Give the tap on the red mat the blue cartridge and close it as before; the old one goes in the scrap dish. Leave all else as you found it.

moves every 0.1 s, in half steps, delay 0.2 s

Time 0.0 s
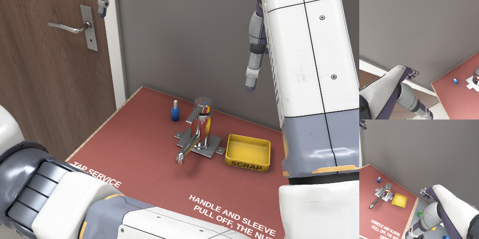C542 R534569358500600500546500589096t515488623i521606624m504606625r487607622l472604602e530571271 L468573425500600500454500411096t515512623i521394624m504394625r487393622l472396602e380546428

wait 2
Ri501500500r500489501l500498501
Ri502500500m501500500r500458494l502476507
Ri502500500m502500500r502437467l506446496
Rm502500500r503449447l507439468
Rr502477457l505461455
Rl501489465
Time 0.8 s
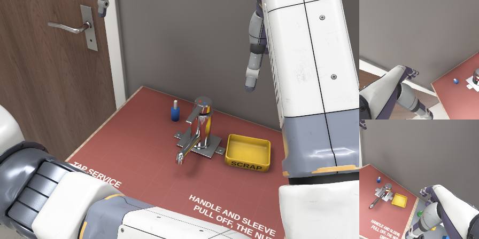C542 R534569358500600500546500589096t515488623i523605624m505606625r488562613l474577609e530571271 L468573425500600500454500411096t515512623i521394624m504394625r487393622l472396602e380546428

Rr500500496l500501484
Rr500500498
Rr500501495l501500497
R506506499499498502500r500501496
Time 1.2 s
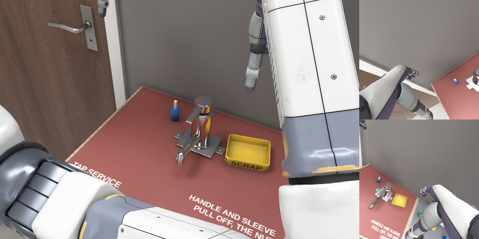C542 R534569358500600500546500589096t515488623i523606624m506606625r490539571l478539563e530571271 L468573425500600500454500411096t515512623i521394624m504394625r487393622l472396602e380546428

R512514496499494504500r500500498e507520497
R521526495501490506500r500500499e509534494
R528536495502486508500e516550498
R530546498501480510500e520558506
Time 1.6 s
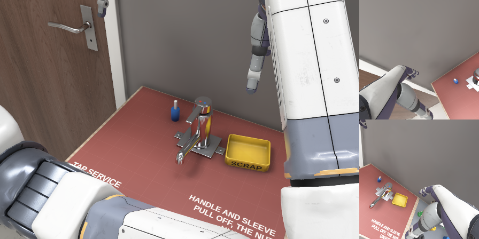C542 R535571358499600500544501590096t515488623i523606624m506606625r490540567l479539560e531573271 L468573425500600500454500411096t515512623i521394624m504394625r487393622l472396602e380546428

R530558506502474511500e521564512
R526566515502468511500e524572518
R518572527502462511500e528576533
R508574542503458509500e526574547
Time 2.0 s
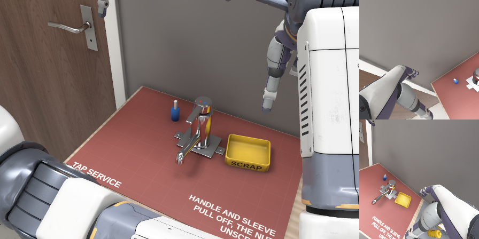C542 R540580358492600500531502595096t515488623i523606624m506606625r490540566l479539560e534584272 L468573425500600500454500411096t515512623i521394624m504394625r487393622l472396602e380546428

R495576557504452508500e528572559 Le501498498
R484572571505446503500e527566571
R470564581506442499500e525552584
R458556588507440497500e521544591
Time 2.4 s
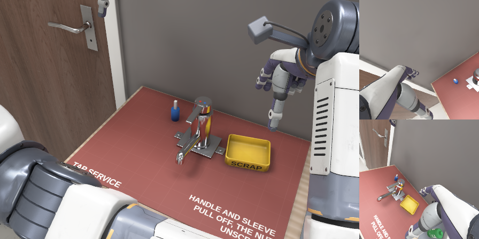C542 R542595365485599499502501600096t515488623i523606624m506606625r490540566l479539560e540600281 L468573425500600500454500411096t515512623i521394624m504394625r487393622l472396602e380546428

R447546590508440496500e516534595
R441538584507444493500e511518594
R439530577507448490500e507508587
R442522569506452487500e504498577
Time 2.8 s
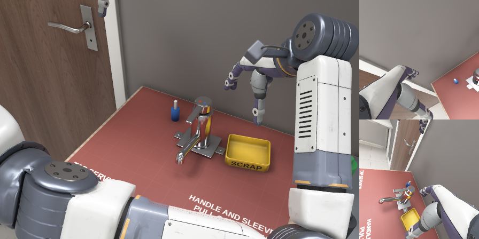C542 R534607383487599498460497592096t515488623i523606624m506606625r490540566l479539560e544609299 L468573425500600500454500411096t515512623i521394624m504394625r487393622l472396602e380546428

R448514556506458487500e500494568
R455510545505466489500e499488555
R466506533504476493500e499490538
R478504522502484497500e498492528
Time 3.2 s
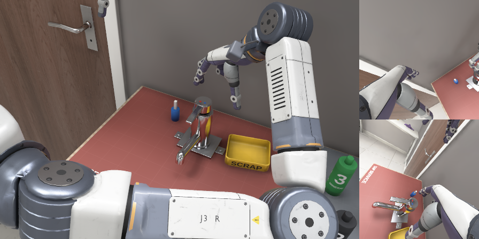C542 R523612397496600498431498572096t515488623i523606624m506606625r490540566l479539560e545609316 L468573425500600500454500411096t515512623i521394624m504394625r487393622l472396602e380546428

R489502509501492498500
hold
R500500500
hold
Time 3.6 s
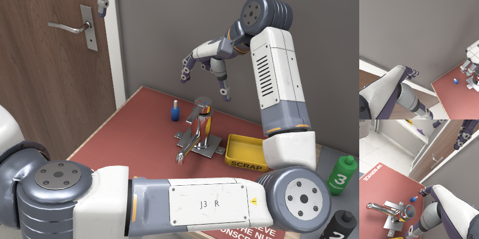C542 R518613402500600500422500562096t515488623i523606624m506606625r490540566l479539560e545608322 L468573425500600500454500411096t515512623i521394624m504394625r487393622l472396602e380546428

hold
R498518499t500505501i500492501m500495500
R498534496
R499544497t500504501i501493501m500495500
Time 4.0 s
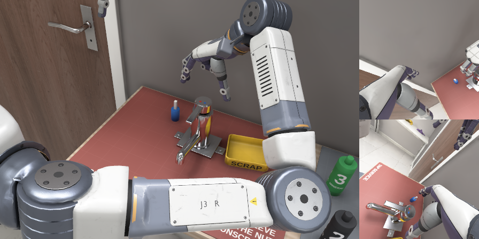C542 R518613403500600500422500563096t515488623i523605624m506606625r490540566l479539560e545608322 L468573425500600500454500411096t515512623i521394624m504394625r487393622l472396602e380546428

R501542498t500507500i501495500m500495500
R500536500i500495500m500495500
R500526500t500505500i500496500m500495500
R500514500t500505500i500496500m500495500
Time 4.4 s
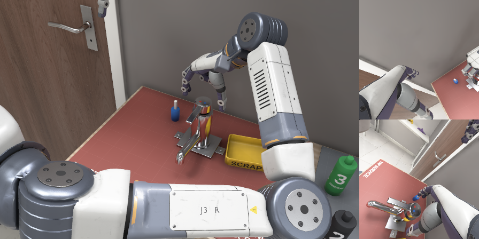C542 R518621402500600500422500563086t515496624i524595626m506599625r490540566l479539560e545611319 L468573425500600500454500411096t515512623i521394624m504394625r487393622l472396602e380546428

Rt500506500i500496500m500495500
Rt500506500i500496500m500495500
Rt500506500i500496500m500495500
Rt500506500i500496500m500495500
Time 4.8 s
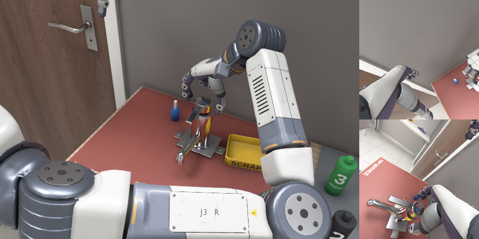C542 R518624402500600500422500563073t515503624i524590626m506593625r490540566l479539560e545612318 L468573425500600500454500411096t515512623i521394624m504394625r487393622l472396602e380546428

Rt500505500i500496500m500495500
Rt500505500i500495500m500495500
Rt500505500i500495500m500495500
Rt500504500i500495500m500495500
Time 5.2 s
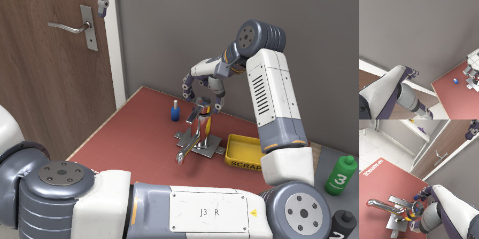C542 R518624402500600500422500563060t515510624i524584626m506586625r490540566l479539560e545612318 L468573425500600500454500411096t515512623i521394624m504394625r487393622l472396602e380546428

Rt500504500i500495500m500495500
Rt500504500i500495500m500495500
Rt500504500i500495500m500495500
Rt500504500i500495500m500495500
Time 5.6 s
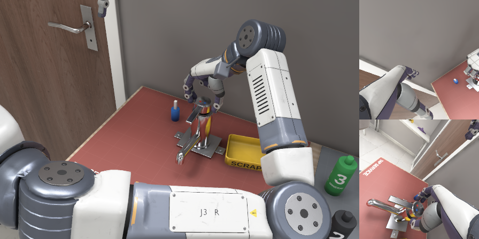C542 R518624402500600500422500563050t515514624i524578626m506580625r490540566l479539560e545612318 L468573425500600500454500411096t515512623i521394624m504394625r487393622l472396602e380546428

Rt500504500i500495500m500495500
Rt500504500i500494500m501495500
Rt500504500i500494500m501495500
Rt500499500i500499500m500495500
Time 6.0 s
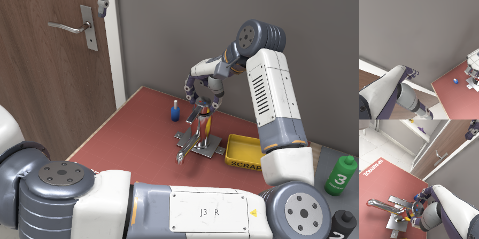C542 R518624402500600500422500563038t515519624i524572626m506573625r490540566l479539560e545612318 L468573425500600500454500411096t515512623i521394624m504394625r487393622l472396602e380546428

Rm500495500
R500500500t500509499i499493499m500496499
Rt502527493i498484496m499489495r500500497l500501498
Rt503536488i498480494m499484493l501500497
Rr500500497l501500497
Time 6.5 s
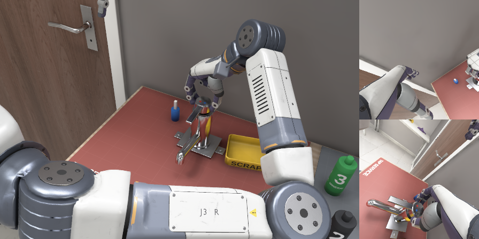C542 R517624402500600500422500563035t515520624i524570626m507569626r490540566l479539560e545612318 L468573425500600500454500411096t515512623i521394624m504394625r487393622l472396602e380546428

Rt503535488i497481494m500484494r500500497l501500497
Rt503534488r500500497
Rr500500497l500500498
Rr500500497l500500498
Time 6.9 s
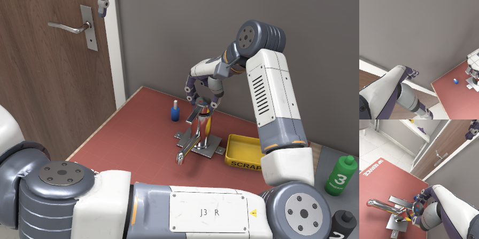C542 R517624402500600500422500563032t515522624i525569626m506569625r490540562l479539556e545612318 L468573425500600500454500411096t515512623i521394624m504394625r487393622l472396602e380546428

hold
Rr500501497l500501498
hold
hold
R501484503r500501499l500501499
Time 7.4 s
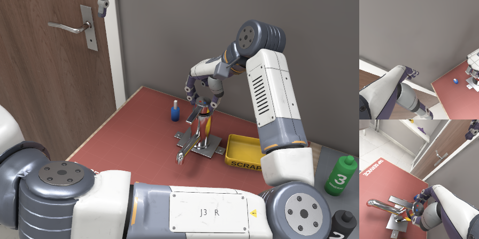C542 R517624402500600500422500563032t515522624i524569626m507569625r490540558l479540553e545612318 L468573425500600500454500411096t515512623i521394624m504394625r487393622l472396602e380546428

R501472503
R499470502t504536487i497479494m499482493r500501499l500501499
Rt504538485i497478493m499481492r499501499l500501499
R500498500t504540484i497477492m499480492
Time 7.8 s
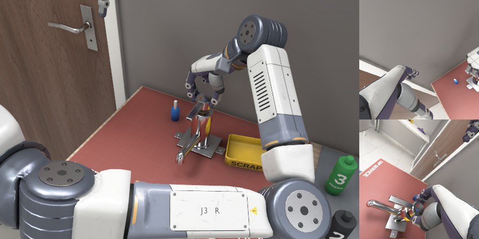C542 R518621402500600500422500563032t515522624i524569626m507569625r490541557l478541552e545612319 L468573425500600500454500411096t515512623i521394624m504394625r487393622l472396602e380546428

Rr500502499
hold
Rr500501500
hold
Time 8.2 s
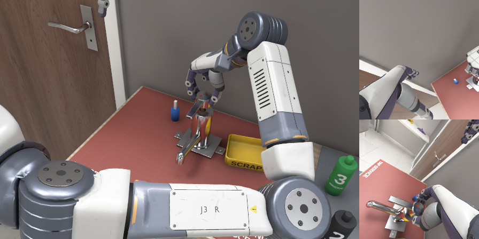C542 R517620402500600500422500563032t515522624i524569626m506569625r490543556l478542551e545611319 L468573425500600500454500411096t515512623i521394624m504394625r487393622l472396602e380546428

R498500499
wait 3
R493478503t503537486i497479493m499482493
R481458504t503535487i497480493m500483493
R449460514500504500500t503531490i497482495m500485495
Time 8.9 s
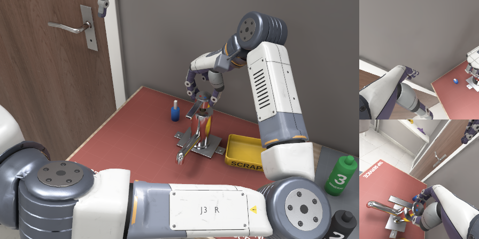C542 R517620402500600500422500563032t515522624i524569626m506569625r490543556l478542551e545611319 L468573425500600500454500411096t515512623i521394624m504394625r487393622l472396602e380546428

R418478522500508500500t503528491i497484495m500487495
R400502527500510500500t503531490i497482495m499485495
R399520529500510500500t503534488i497480493m499484493e492504540
R406538526500512500500t503535487m500483493
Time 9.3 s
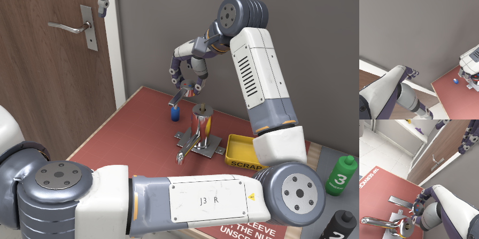C542 R503614406500600500425500566032t515522624i524569626m506569625r490543556l478542551e544610328 L468573425500600500454500411096t515512623i521394624m504394625r487393622l472396602e380546428

R412552523502512501500t503534488
R421568521502510501500m500484494
R433578518502510501500
R448590513500510500500
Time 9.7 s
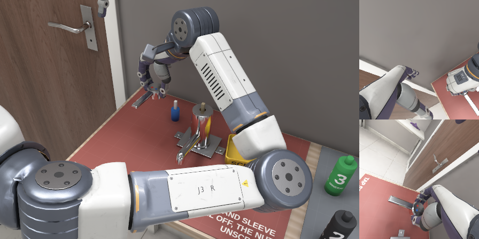C542 R486622411500600500430500571032t515522624i524569626m507569625r490543556l478542551e542612333 L468573425500600500454500411096t515512623i521394624m504394625r487393622l472396602e380546428

R462598510500512500500
R477600506500512500500
R486592503502510501500
R494574501
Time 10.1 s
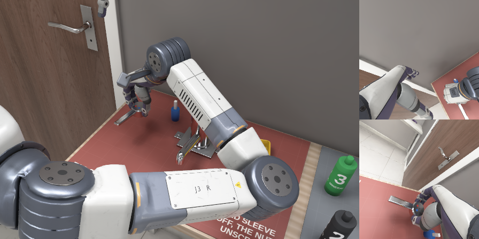C542 R476641413500600500436501577032t515522624i524569626m506569625r490543556l478542551e540620336 L468573425500600500454500411096t515512623i521394624m504394625r487393622l472396602e380546428

R498552499t502526493i498485496m500488496
R500526500t501509498i499495499m500496499
Rt500499500i500501500m500501500
Rt500497500i500503500m500503500
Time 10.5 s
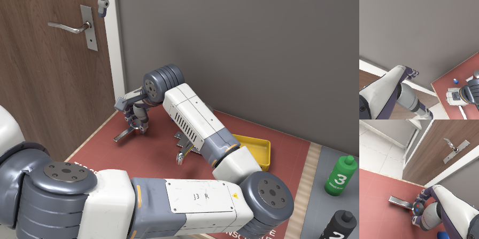C542 R475655414500600500438500579033t515521624i524569626m506569625r490543556l478542551e538628332 L468573425500600500454500411096t515512623i521394624m504394625r487393622l472396602e380546428

Rt500496500i500505500m500505500
Rt500491500i499512500m500512500r500498503l501498504
Rt500493500i500510500m500509500l500499503
Rt500497500i500505500r500498507l501498506
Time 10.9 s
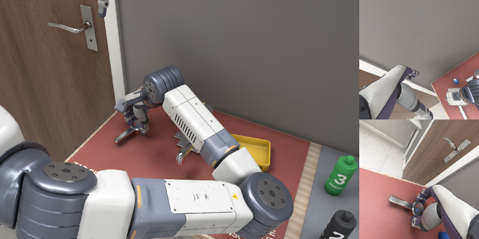C542 R475655414500600500438500579041t515517624i524573626m506573625r490543556l478542551e538628332 L468573425500600500454500411096t515512623i521394624m504394625r487393622l472396602e380546428

Rr500500504l500499503
R500486500t500495500i500505500m500506500r500500503l500500503
R501464498r500500502l500500502
R503436499500502500500r500500502
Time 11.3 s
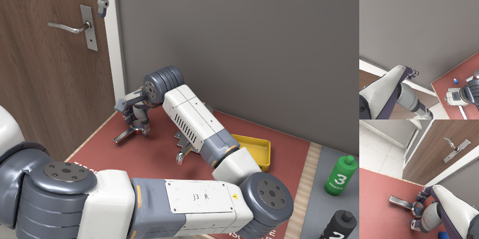C542 R475655414500600500438500579054t515512624i524581626m506581625r490541562l478539557e538628332 L468573425500600500454500411096t515512623i521394624m504394625r487393622l472396602e380546428

R504412501500506500500m500501500r500500502e508456520
R508396498500506500500r500500502l501500501
R518390495498506499500l501500501
R530392491497508501500r500499501
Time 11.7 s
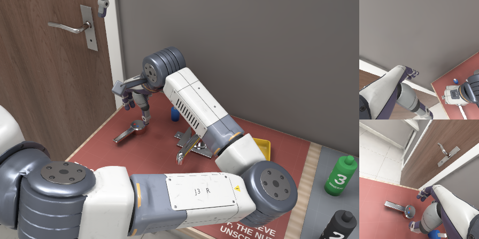C542 R476637414500600501440499580064t515507624i524586626m506586625r490541565l478539558e540619336 L468573425500600500454500411096t515512623i521394624m504394625r487393622l472396602e380546428

R541394489499508502500
R553404485500508500500
R568416481500506500500
R582432478500506500500
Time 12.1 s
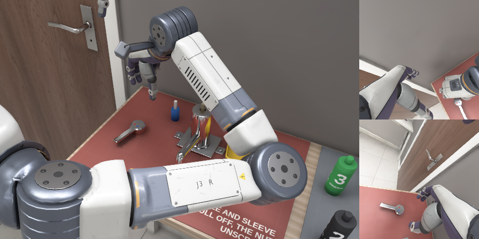C542 R482618412500600500444500583064t515507624i524586626m506586625r490540566l479539559e541612337 L468573425500600500454500411096t515512623i521394624m504394625r487393622l472396602e380546428

R594448474500508500500
R601478471500508500500
R603508473500508500500
R590542476498506499500e507510428
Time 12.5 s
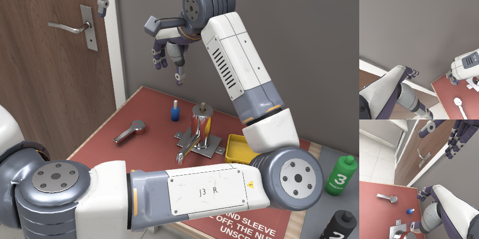C542 R500605407500600501449499586064t515507624i524586626m506586625r490540566l479539559e544605330 L468573425500600500454500411096t515512623i521394624m504394625r487393622l472396602e380546428

R568570481498506499500e504516426
R541586489500508500500
R518586495500508500500
R504576501500508500500t500505500i500496500m500495500
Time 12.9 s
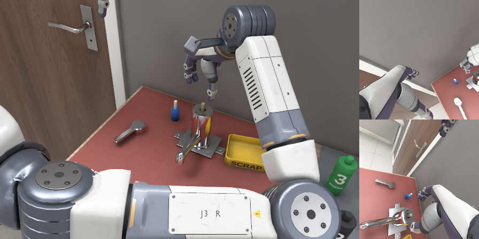C542 R517617402499600500454500589064t515507624i524586626m506586625r490540566l479539559e545608312 L468573425500600500454500411096t515512623i521394624m504394625r487393622l472396602e380546428

R500562500500506500500
R498542499501506498500t500505500m500495500
R498520499t500504500i500496500m500495500
Rt500504500i500496500m500495500
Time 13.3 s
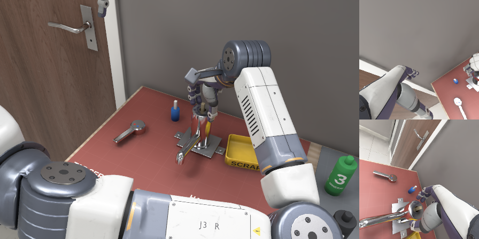C542 R518630402500600500458500591056t515511624i524582626m506581625r490540566l479539559e545611306 L468573425500600500454500411096t515512623i521394624m504394625r487393622l472396602e380546428

Rt500504500i500495500m500495500
Rt500504500i500494500m500499500
Rt500499500i500494500
Rt501510499i499495499m500494499
Rt503533492i498484497m499483495r500501498l500500498
Rt506552479i497474492m499474490r500500497
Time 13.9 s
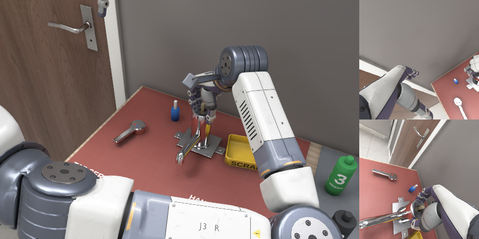C542 R517631402500600501458499591049t515513625i524577626m506578626r490540566l479539559e545611306 L468573425500600500454500411096t515512623i521394624m504394625r487393622l472396602e380546428

R500496500t507555475i497471491m499473488r500500497l501500497
R500484500t507556474i497469490m500470488r500500497
R500472500r500500497l501501498
R500472500500500500500t507555473r500500497l500500498
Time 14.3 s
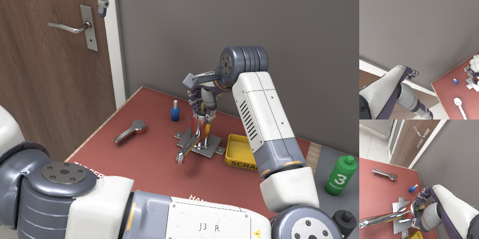C542 R518631402500600500458500591044t515517624i524576626m505576625r490540563l479539557e545612306 L468573425500600500454500411096t515512623i521394624m504394625r487393622l472396602e380546428

Rt507556473r500500497l500500498
hold
Rt509556473m496469487r500501497l500501498
hold
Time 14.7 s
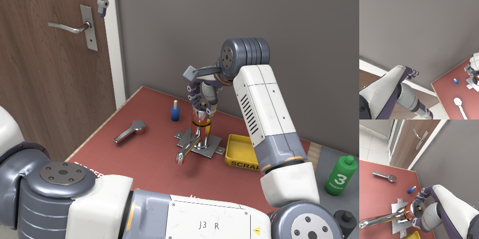C542 R517627402500600500458500591044t513517624i526575626m509576625r490540559l479540554e545611307 L468573425500600500454500411096t515512623i521394624m504394625r487393622l472396602e380546428

R500484500t510552476i494472491m497471488l500501498 L476498508
R500456500t509550479i495473492m499473490r499501499 L433494520
R498428503500502500500t507548480i496474492m500475490l500501499 L398490533
R490410508500504500500t504547482i497474493m500476491r500501499 L386490537
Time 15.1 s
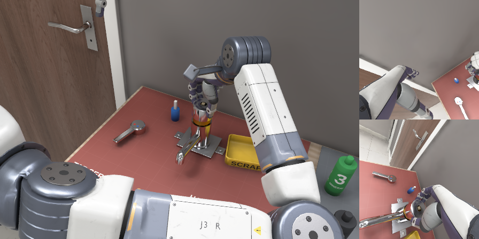C542 R518624402500600500458500591044t517516625i524576626m505575625r490541557l478541552e545610309 L463572426500600500454500411096t515512623i521394624m504394625r487393622l472396602e375547430

R476412522500506500500t503546482i498475493m501477491r500502499 L387490535e395516516
R453428545500508500500t502545483m500478492 L390490535e395518509
R433454568500510500500i498476493 L392490536e396524505
R420480579498508499500 L391492537e402530499
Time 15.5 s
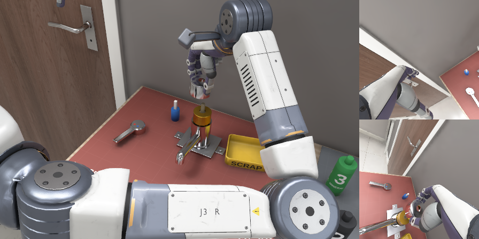C542 R515608405500600501461499592044t518516625i524576626m506575625r490543556l478542551e546607317 L442570433501600500454501411096t515512623i521394624m504394625r487393622l472396602e358550433

R418502582498508499500t502544484i497476494 L413492529
R418522580500508500500 L455496513
R424540574502508501500
R432558570502508501500e471514565 L506500499
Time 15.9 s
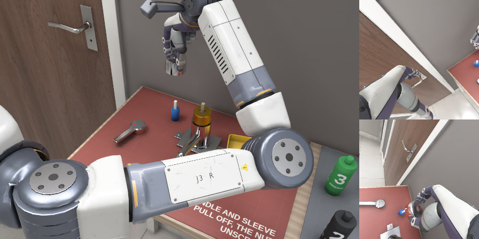C542 R496606423500600499468501595044t517516625i524576626m505575625r490543556l478542551e540603343 L422569439501600500454500411096t515512623i521394624m504394625r487393622l472396602e337556433

R438572564502508501500t501543484m501478492
R443584556501508498500
R453596545501508498500
R466604533502508501500
